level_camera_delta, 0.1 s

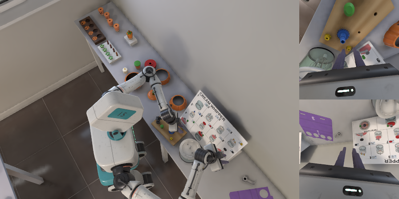R 295 1387 333, 56 82 13, -22 0 97, 26. L 83 1612 595, 36 93 -1, 4 0 100, 32. Base. Camera 2479, -7 89 46, 100 8 0

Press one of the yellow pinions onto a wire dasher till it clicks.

L500500500500500500468 B500500500
